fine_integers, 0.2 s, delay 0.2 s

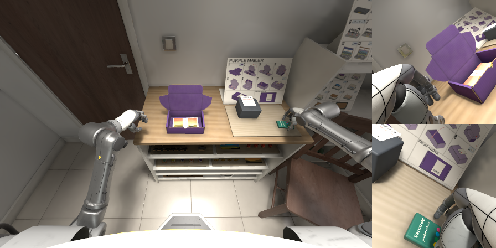R 658 -608 851, 0 1 -100, 98 -20 -1, 47, tips 11 7 134, 16 94 135, 7 47 80, -11 44 72. L 560 221 954, 39 -17 -91, -83 37 -42, 27, tips 15 -29 134, 25 -72 135, 7 -72 135, -11 -73 132. Base. Head 0 50. Camera 132 -2 1472, 64 0 -77, 0 -100 0
65811,-60784,85089,-24268,-19831,-12,4713,1144,707,13412,1625,9412,13539,701,4667,7977,-1122,4378,7157,56047,22058,95402,-15492,23975,-5265,2736,1498,-2873,13407,2481,-7218,13550,650,-7239,13517,-1116,-7312,13150,0,0,0,23,8708

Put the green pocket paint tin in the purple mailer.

65763,-60706,84402,-24294,-19843,-25,4712,1177,758,13410,1613,9191,13536,702,4657,7956,-1120,4378,7166,56009,22081,95415,-15492,23972,-5273,2739,1483,-2886,13407,2478,-7213,13551,652,-7234,13520,-1119,-7395,13156,-4,4,0,48,8697
